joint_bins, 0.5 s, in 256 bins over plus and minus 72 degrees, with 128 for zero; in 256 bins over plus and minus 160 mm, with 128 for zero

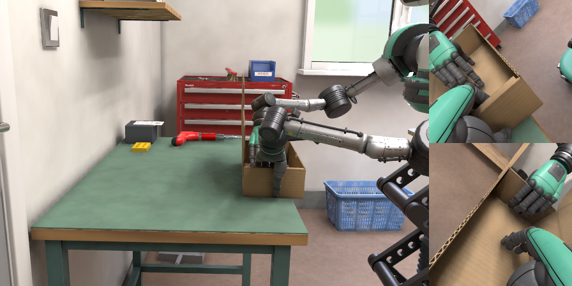R joints 56 21 -52 75 77 -71 -54, 528 -2 796, 2 2 -100, 1 100 2, 96, tips 17 -9 123, 21 106 124, 6 105 126, -12 107 122, -28 105 102. L joints 46 34 -33 78 82 -88 -76, 516 182 799, 1 -1 -100, 11 99 -1, 3, tips 19 -41 122, 22 -59 125, 5 -58 124, -13 -57 120, -28 -58 109. Torso joints 233. Base. Camera 624 1189 1152, 5 -97 -22, -100 -6 2

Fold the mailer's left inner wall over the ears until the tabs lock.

138 117 130 102 130 126 116 255 126 126 129 128 128 128 127 129 128 128 128 128 128 128 128 142 118 125 104 125 126 119 0 128 128 128 128 128 128 128 128 128 128 128 128 128 128 128 129 128 128 128
